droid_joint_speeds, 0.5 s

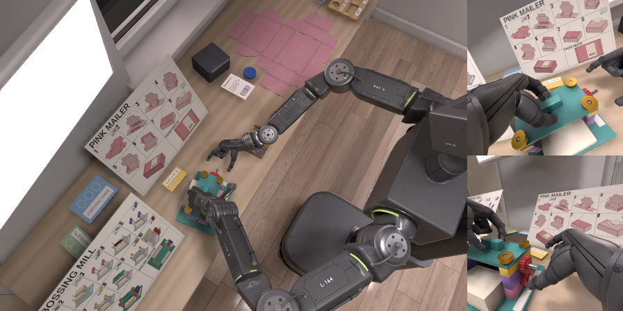R joints 83 8 -116 78 161 22 -14, 586 166 97, 7 76 -64, 94 17 30, 48, tips 13 -2 105, 13 81 105, 6 37 62, -8 34 55, -18 33 50. L joints 104 67 -121 105 63 -35 73, 563 290 119, 7 -34 -94, -98 -20 0, 34, tips 13 -16 105, 20 -62 105, 5 -63 106, -8 -34 55, -18 -33 50. Torso joints 680. Base. Camera 339 505 1178, 19 -34 -92, -84 -53 2

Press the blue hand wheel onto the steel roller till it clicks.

[-0.04, 0.55, 0.30, 0.00, -0.93, -0.67, -0.11, 0.40, 0.000, 0.000, 0.000, 0.000, 0.000, 0.000, 0.000, 0.000, 0.000, 0.000, 0.000, 0.000, 0.000, 0.000, 0.000, 0.00, 0.00, 0.00, 0.00, 0.00, 0.00, 0.00, 0.58, 0.000, 0.000, 0.000, 0.000, 0.000, 0.000, 0.000, 0.000, 0.000, 0.000, 0.000, 0.000, 0.000, 0.000, 0.000, 0.000, 0.000, 0.000, 0.000]
